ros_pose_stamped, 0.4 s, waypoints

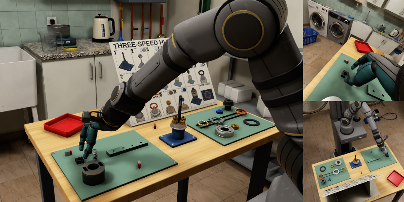R 512 237 32, 5 37 -93, 99 -13 0, 15, tips 13 20 105, 13 59 105, 5 36 62. Base. Camera -116 465 422, 77 -54 -36, -56 -83 3
pose: {position: {x: 0.5124, y: 0.2373, z: 0.0322}, orientation: {x: -0.737, y: -0.649, z: -0.143, w: 0.124}}
gripper: {position: 0.0152}
thumb: {thumb_x: 0.0127, thumb_y: 0.0200, thumb_z: 0.1048}
index: {index_x: 0.0130, index_y: 0.0592, index_z: 0.1054}
middle: {middle_x: 0.0051, middle_y: 0.0363, middle_z: 0.0624}
base: {forward: 0.0000, left: 0.0000, turn_left: 0.000}

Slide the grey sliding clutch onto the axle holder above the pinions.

pose: {position: {x: 0.5138, y: 0.2489, z: 0.0142}, orientation: {x: -0.737, y: -0.649, z: -0.143, w: 0.124}}
gripper: {position: 0.0155}
thumb: {thumb_x: 0.0128, thumb_y: 0.0198, thumb_z: 0.1048}
index: {index_x: 0.0129, index_y: 0.0591, index_z: 0.1054}
middle: {middle_x: 0.0047, middle_y: 0.0365, middle_z: 0.0619}
base: {forward: 0.0001, left: 0.0001, turn_left: 0.000}
